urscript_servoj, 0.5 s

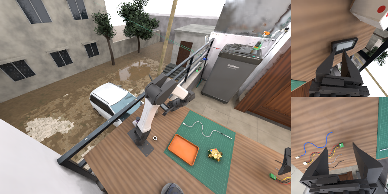R joints 1 28 72 83 89 -2, 398 -296 111, -6 1 -100, -4 100 1, 75. L joints 9 17 114 39 123 -6, 390 349 25, 23 52 -82, 12 82 55, 22. Camera -105 62 651, 49 55 -68, 75 -67 0
servoj([0.0088, 0.4947, 1.2578, 1.4504, 1.5583, -0.0300]) # right
rq_move(0) # right
servoj([0.1488, 0.2988, 1.9819, 0.6768, 2.1520, -0.0960]) # left
rq_move(180) # left

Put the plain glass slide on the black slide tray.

servoj([0.1730, 0.2204, 1.7717, 0.9799, 2.1535, -0.0677]) # left
rq_move(85) # left
